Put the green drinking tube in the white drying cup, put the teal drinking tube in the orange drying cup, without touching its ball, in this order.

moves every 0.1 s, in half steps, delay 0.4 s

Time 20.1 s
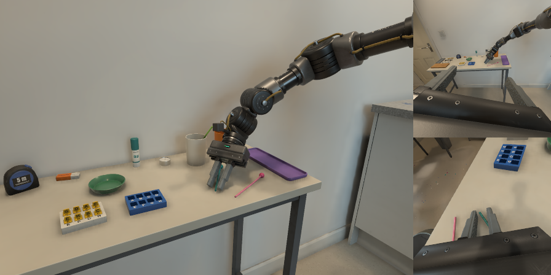C518 R507587410462569438415500553022e587503457 L602499273443518580580534549110e687518190

hold
R500500500500500500478
hold
hold
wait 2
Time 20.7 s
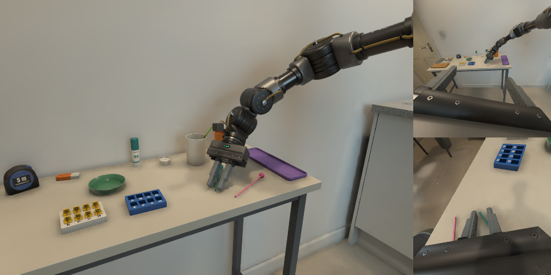C518 R506587410462569438415500553022e587503457 L602499273443518580580534549110e687518190

R501500499
hold
R501492501
R500482506
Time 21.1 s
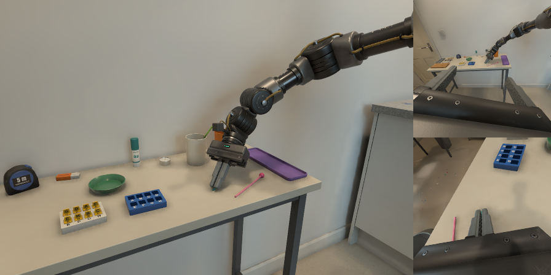C518 R506587410462569438415500553003e587503457 L602499273443518580580534549110e687518190

R500468511
R500456517
R501444524
R501436533
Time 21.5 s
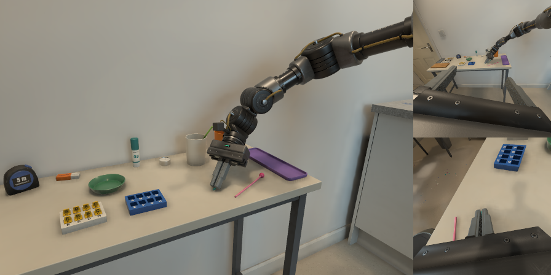C518 R507586411462569438415500553003e587502458 L602499273443518580580534549110e687518190

R503430541
R502428548
R500426555500502500500
R501428559500504500500
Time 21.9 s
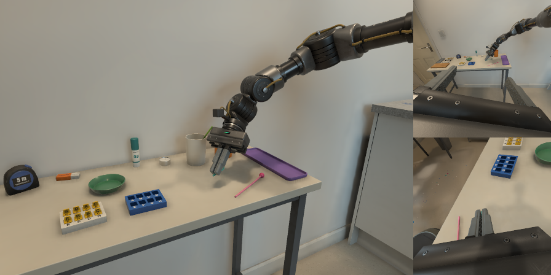C518 R506576415462569439415500553003e589496461 L602499273443518580580534549110e687518190

R502422557500508500500
R500416550500514500500
R498414541499522501500
R496414534500526503500
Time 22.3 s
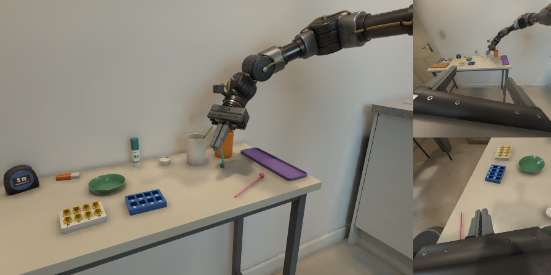C518 R507561425461569439416500554003e593485466 L602499273443518580580534549110e687518190

R498422527499532501500
R497430525499536501500
R497444525499536501500
R497460528501536501500
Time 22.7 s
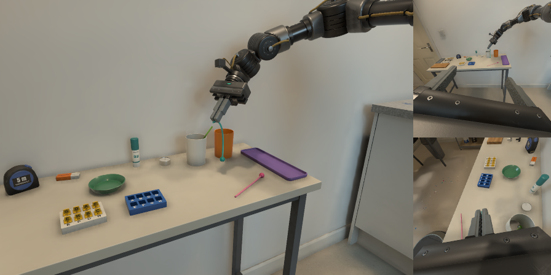C518 R506544436454569444423500564003e599472470 L602499273443518580580534549110e687518190

R498474532500538500500
R499482537499538501500
R499488540500538503500
R499494542501538501500e515496505
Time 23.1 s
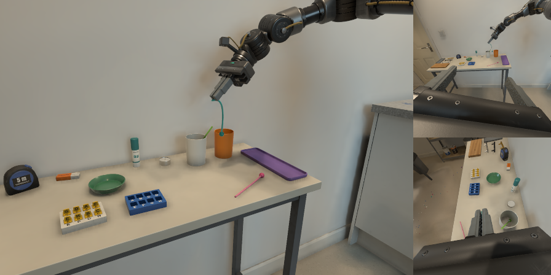C518 R506530441440568458442500581003e607461473 L602499273443518580580534549110e687518190

R500494544500538500500
R500498544500538500500
R502500548500538500500
R503500550500538500500
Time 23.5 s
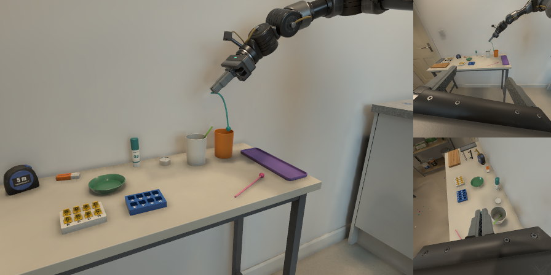C518 R505527449430567476467499594003e612456474 L602499273443518580580534549110e687518190

R503502555501536501500
R503504558500534503500
R504504557500528500500
R505504548500522500500
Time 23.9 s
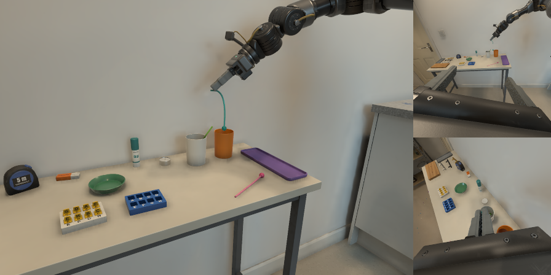C518 R505526459426567496494500600003e613455474 L602499273443518580580534549110e687518190

R503504535500516500500
R504504527500510500500
R501500516500506500500
hold
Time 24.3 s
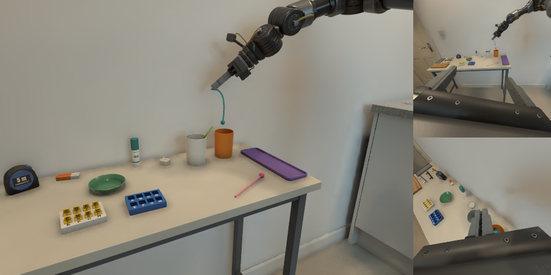C518 R506527471427567512517500599003e613455474 L602499273443518580580534549110e687518190

R500500500
hold
hold
hold
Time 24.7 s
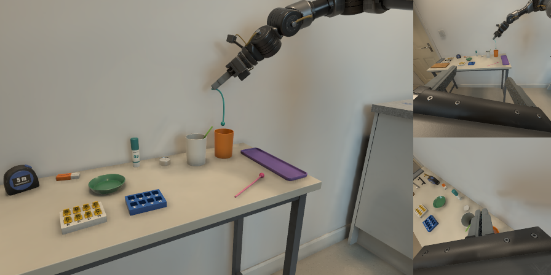C518 R506527476427567518524500597003e613455474 L602499273443518580580534549110e687518190

hold
hold
hold
hold
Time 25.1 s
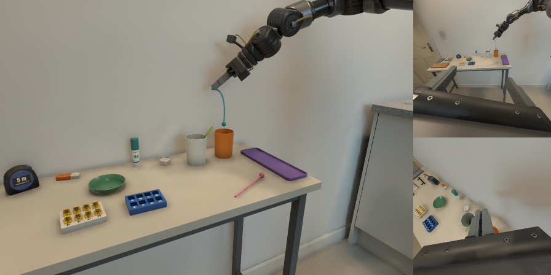C518 R506527476427567518524500597003e613455474 L602499273443518580580534549110e687518190

hold
hold
hold
hold
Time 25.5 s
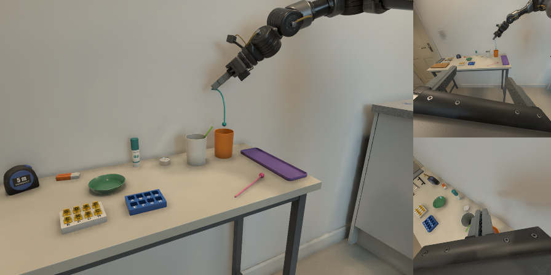C518 R506527476427567518524500597003e613455474 L602499273443518580580534549110e687518190

hold
hold
hold
hold
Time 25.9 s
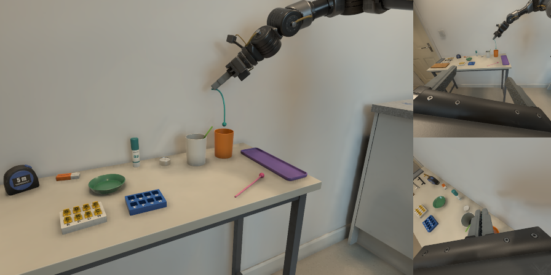C518 R506527476427567518524500597003e613455474 L602499273443518580580534549110e687518190

hold
R500520500
R500544500
R500570500
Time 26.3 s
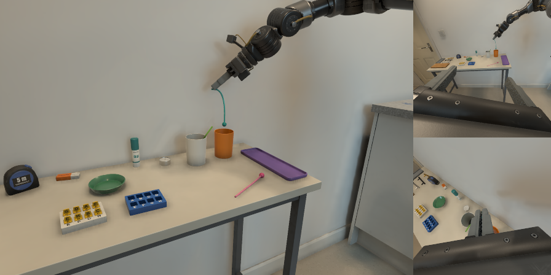C518 R506527476427567518524500597003e613455474 L602499273443518580580534549110e687518190

R499586501
R499586501
R501574501
R503558500
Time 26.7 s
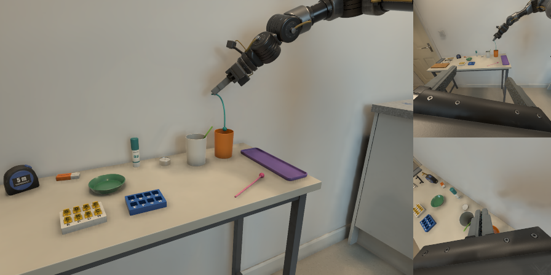C518 R506533476427566518524500597003e612457474 L602499273443518580580534549110e687518190

R501540499
R501520499
hold
hold
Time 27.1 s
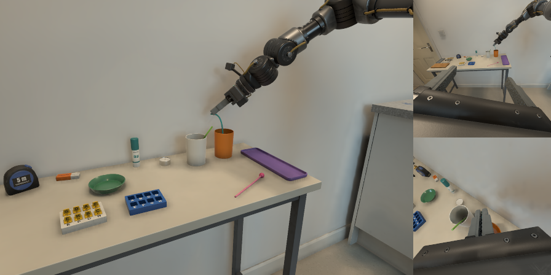C518 R506551476428567518524500597003e606465473 L601499273443518580580534549110e687518190

hold
hold
R500500500500500500540
R500500500500500500540
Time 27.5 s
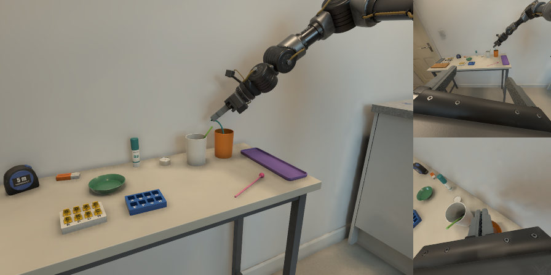C518 R506555476427567518524500597003e604467473 L602499273443518580580534549110e687518190

R500500500500500500540
R500500500500500500540
hold
hold
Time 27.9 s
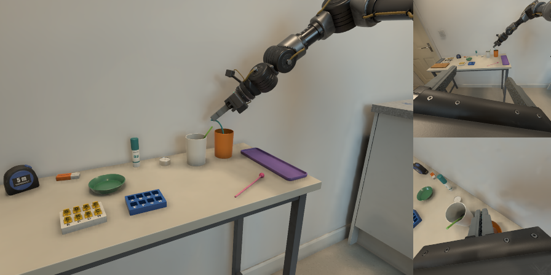C518 R506555476427567518524500597004e605467473 L602499273443518580580534549110e687518190

R503496500
R510482499
R520462495
R533440491
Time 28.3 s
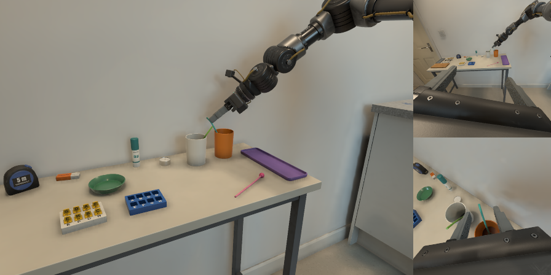C518 R506555476427567518524500597050e604468473 L602499273443518580580534549110e687518190

R543424490e548442510
R547420488500500497500e555440508
R546426487499500496500
R537442490
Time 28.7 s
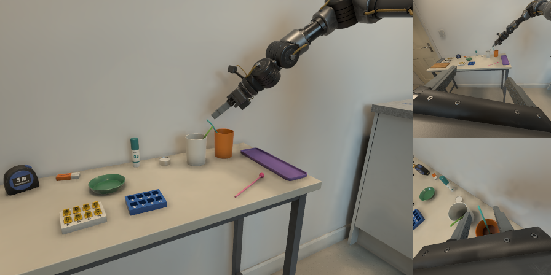C518 R509550475427567518524500597050e607464473 L601499273443518580580534549110e687518190

R526460492
R513480496500498497500
hold
hold
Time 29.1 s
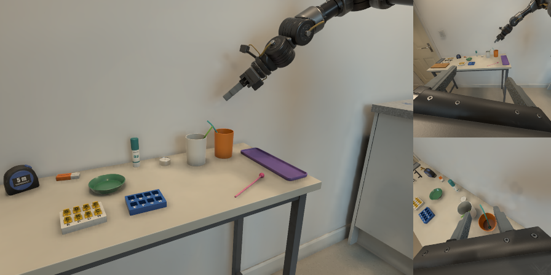C518 R518533473428568518524500597050e617452475 L602499273443518580580534549110e687518190

hold
hold
hold
hold
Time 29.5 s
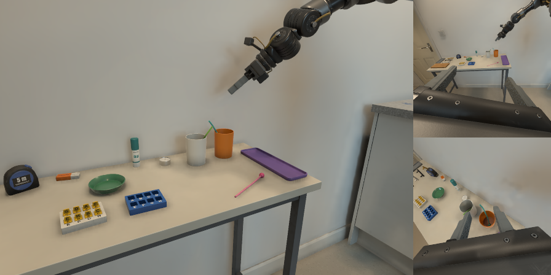C518 R521530472429568517523500597050e621447475 L602499273443518580580534549110e687518190

hold
hold
hold
hold
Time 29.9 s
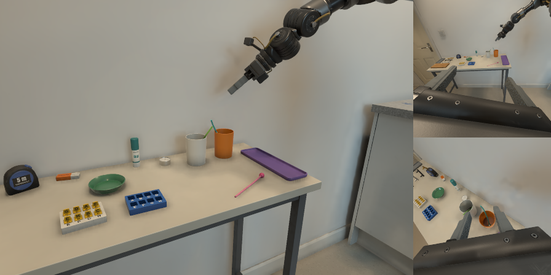C518 R521530472429568517523500597050e621447475 L602499273443518580580534549110e687518190

hold
hold
hold
hold
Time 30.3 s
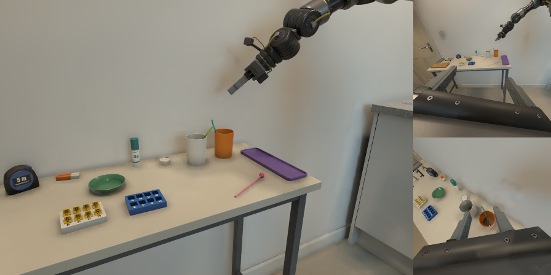C518 R521530472429568517523500597050e621447475 L602499273443518580580534549110e687518190

hold
hold
hold
hold
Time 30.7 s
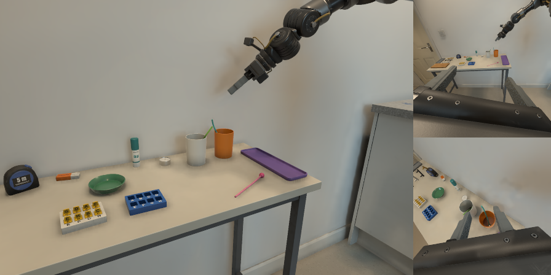C518 R521530472429568517523500597050e621447475 L602499273443518580580534549110e687518190

hold
hold
hold
hold
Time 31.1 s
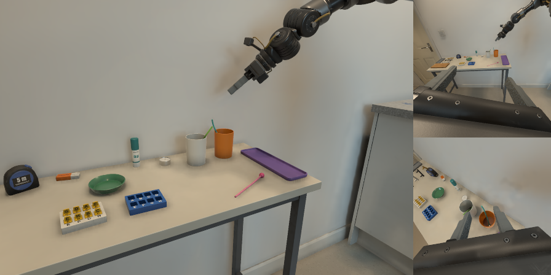C518 R521530472429568517523500597050e621447475 L602499273443518580580534549110e687518190

hold
hold
hold
hold
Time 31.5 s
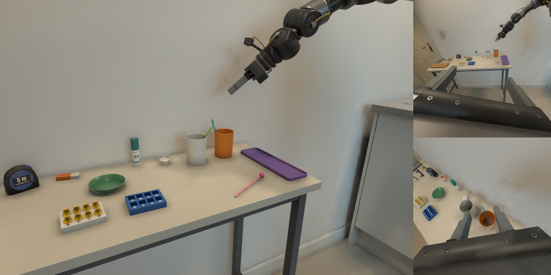C518 R521530472429568517523500597050e621447475 L602499273443518580580534549110e687518190

done
